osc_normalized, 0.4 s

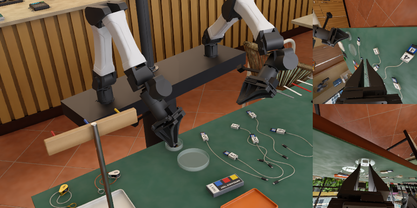R 422 -268 15, 59 19 -78, -31 95 0, 23. L 489 -7 90, 2 -78 -63, 12 62 -77, 8. Camera 1195 -879 717, -71 51 -49, 63 78 -9

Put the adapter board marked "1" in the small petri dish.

[-0.020, -0.002, 0.046, -0.001, 0.021, -0.001, 0.23, 0.000, 0.000, 0.000, 0.000, 0.000, 0.000, 0.78]
